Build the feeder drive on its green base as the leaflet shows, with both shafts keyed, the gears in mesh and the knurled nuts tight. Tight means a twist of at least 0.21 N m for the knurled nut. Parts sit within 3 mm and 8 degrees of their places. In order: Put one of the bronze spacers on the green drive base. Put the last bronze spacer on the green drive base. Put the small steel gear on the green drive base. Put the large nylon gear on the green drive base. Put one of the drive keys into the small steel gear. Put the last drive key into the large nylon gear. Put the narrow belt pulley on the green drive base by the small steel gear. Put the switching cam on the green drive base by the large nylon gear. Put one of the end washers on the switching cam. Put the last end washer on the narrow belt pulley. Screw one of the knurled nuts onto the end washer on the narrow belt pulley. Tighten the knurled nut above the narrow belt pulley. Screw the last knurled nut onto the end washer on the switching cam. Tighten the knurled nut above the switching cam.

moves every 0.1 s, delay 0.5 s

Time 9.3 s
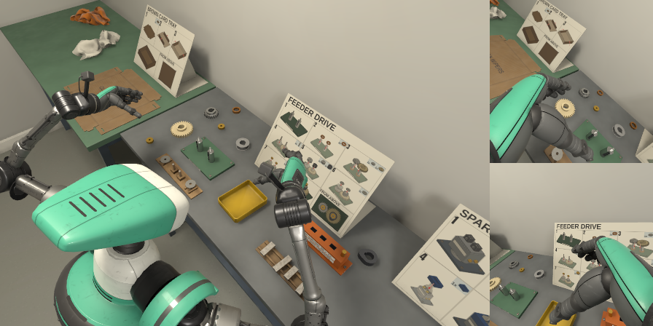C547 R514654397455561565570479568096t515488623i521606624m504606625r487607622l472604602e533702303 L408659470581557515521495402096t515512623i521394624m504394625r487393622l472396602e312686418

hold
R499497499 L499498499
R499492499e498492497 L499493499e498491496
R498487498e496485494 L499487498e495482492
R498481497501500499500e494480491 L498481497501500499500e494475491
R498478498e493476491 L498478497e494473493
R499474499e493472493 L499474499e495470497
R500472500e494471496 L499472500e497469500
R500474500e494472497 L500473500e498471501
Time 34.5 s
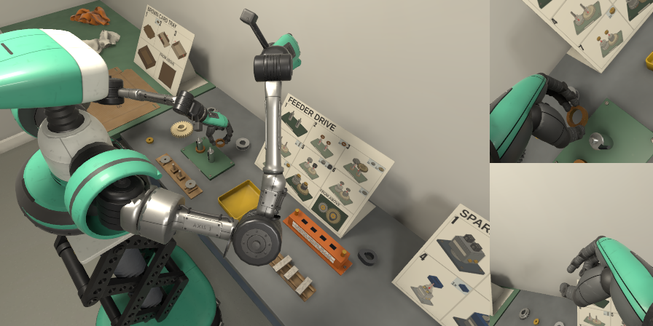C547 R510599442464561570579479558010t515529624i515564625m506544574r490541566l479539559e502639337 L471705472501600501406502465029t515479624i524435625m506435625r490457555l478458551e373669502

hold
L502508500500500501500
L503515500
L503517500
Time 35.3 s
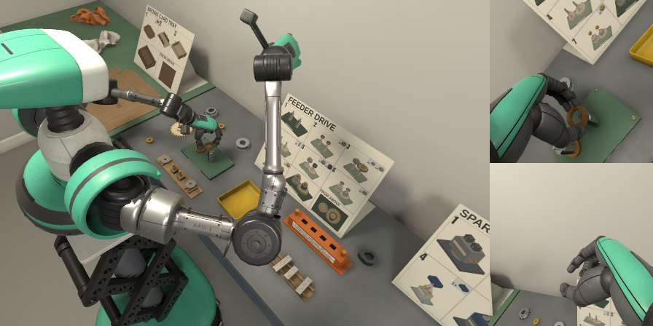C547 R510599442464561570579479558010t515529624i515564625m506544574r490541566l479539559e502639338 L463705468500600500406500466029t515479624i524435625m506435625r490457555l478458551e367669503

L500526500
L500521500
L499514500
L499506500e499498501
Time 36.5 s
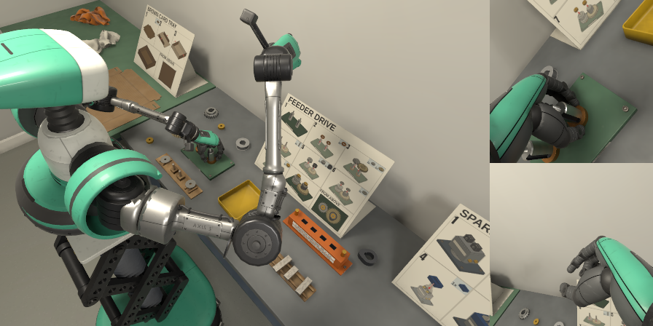C547 R511599442464561570579479558010t515529624i515564625m506544574r490541566l479539559e502639337 L464723468500600500406500466029t515479624i524435625m506435625r490457555l478458551e365675500

Li500499500
Lt500501500i500498500m500498500
L500498500t500502500i500498500m500498500
L500491500t500504500i500494500m500493500r500501501l500501501
L500481500t500508500i500489500m500487500r500501502
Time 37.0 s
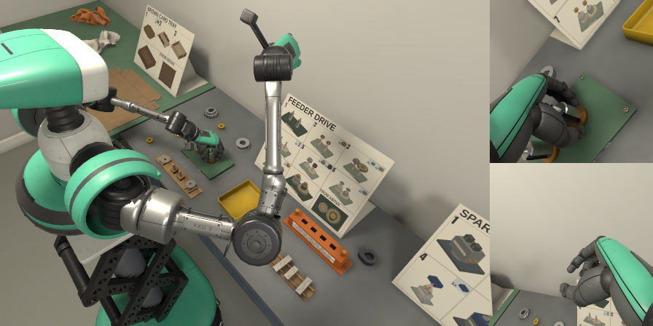C547 R511599442464561570579479558010t515529624i515564625m506544574r490541566l479539559e502639337 L464723468500600499406499466030t516480625i524434625m506435626r490457555l478458551e365675500

L499469500t500511500i500485500m500484500r500501505l501502505
L499460501501500500500t500514500i499483500m500483500r500501504l501501504
L499456506502497498500i499487500m500488500r500501506l501501506
L497460515503492495500t500505500r500501505
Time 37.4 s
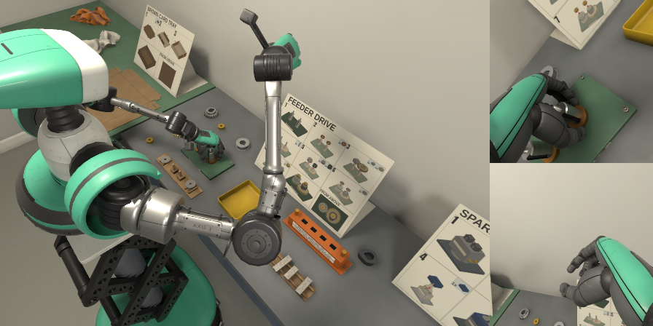C547 R511599442464561570579479558010t515529624i515564625m506544574r490541566l479539559e502639337 L464723468500600499406499466035t515482625i524432625m506432626r490457555l478458551e365675500

L495478532505483488500r500501504l500501503
L494498547507476482500r500500502e470498502
L492508555507472480500r500500501l500500501
L492510557504471480500
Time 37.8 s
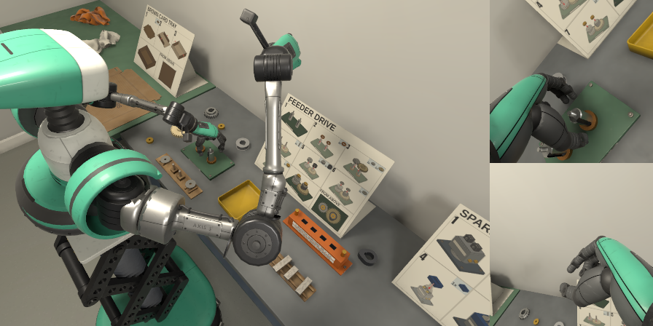C547 R511599442464561570579479558010t515529624i515564625m506544574r490541566l479539559e502639337 L464711468500600500406500466064t515494625i524415626m506414626r490458560l478460555e366671502

L494511558499471484500
L496511559495472490500
L497510560491472498500e508501500
L497510561487471505500e521499502
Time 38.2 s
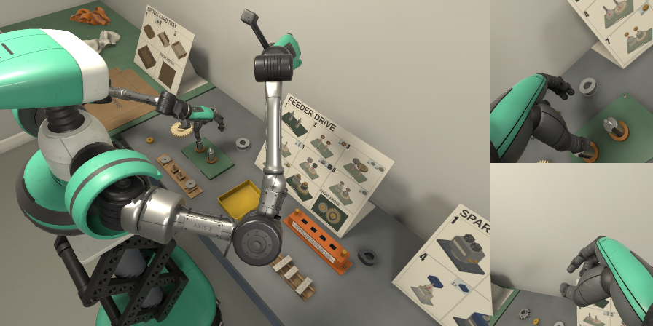C547 R511599442464561570579479558010t515529624i515564625m506544574r490541566l479539559e502639337 L463701481515598509418518446076t515499625i523408626m506408626r490460565l478461559e360669504

L498508561485471511500e534499502
L499509558484472514500e543499501
L500513548487476514500e543498499
L500517537491482512500
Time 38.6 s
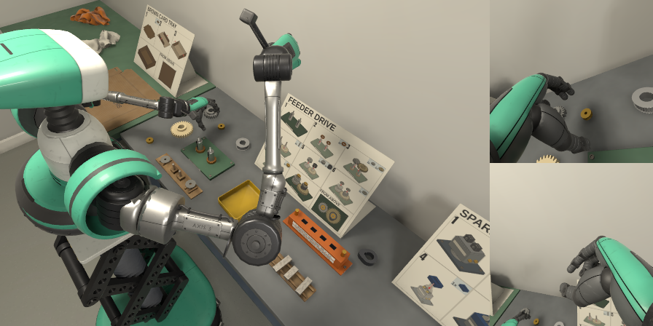C547 R510599442464561570579479558010t515529624i515564625m506544574r490541566l479539559e502639338 L460705506531593519453533418076t515499625i523408626m506408626r490460566l478461560e352671502

L499519521495490507500
L499518508498496503500
L499512501
hold
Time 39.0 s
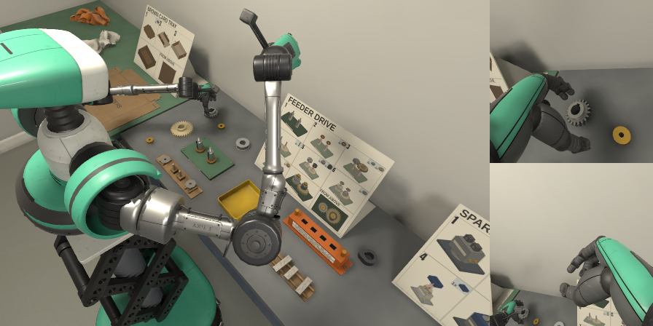C547 R510599442464561570579479558010t515529624i515564625m506544574r490541566l479539559e502639337 L459709532512599508489509401076t515499625i523408626m506408626r490460566l478461560e364670503

hold
hold
L499505498
L498510497500499500500
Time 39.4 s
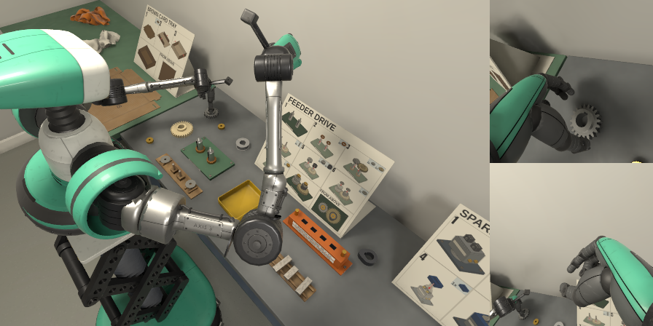C547 R511599442464561570579479558010t515529624i515564625m506544574r490541566l479539559e502639338 L458717542500600499506499400076t515499625i523408626m506408626r490460566l478461560e375670502

L498513497
L499513498
L500512499
L500511500
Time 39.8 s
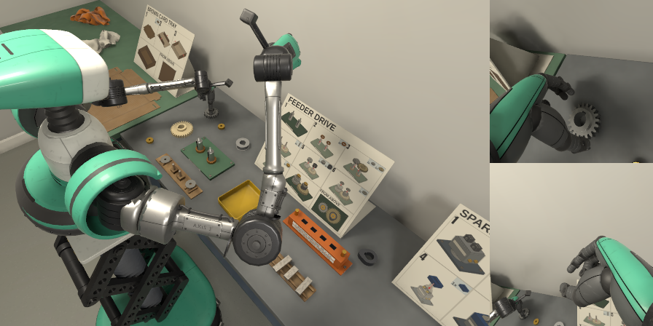C547 R511599442464561570579479558010t515529624i515564625m506544574r490541566l479539559e502639338 L458718541500600500506500400076t515499625i523408626m506408626r490460566l478461560e375671501

L500507500
hold
hold
Li500502500m500502500
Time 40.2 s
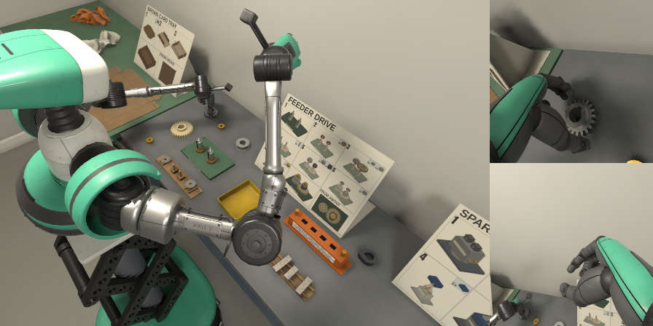C547 R511599442464561570579479558010t515529624i515564625m506544574r490541566l479539559e502640338 L457723540500600500507500400076t515499625i523408626m506408626r490460566l478461560e374673500

Lt500497500i500504500m500504500
L500500500i500504500m500505500
Li500504500m500505500
Lt500498500i500504500m500505500
Lt500498500i500504500m500505500
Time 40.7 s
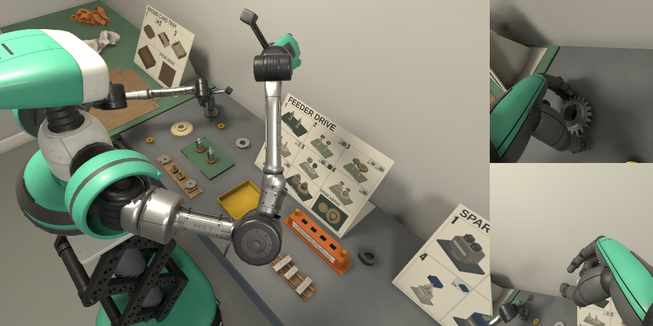C547 R511599442464561570579479558010t515529624i515564625m506544574r490541566l479539559e502639338 L457726540500600500507500400076t515499625i523408626m506408626r490460566l478461560e374674500

Lt500498500i500504500m500505500
Lt500497500i500505500m500500499
hold
Li500499500
Lt500495500i500503500m500504500
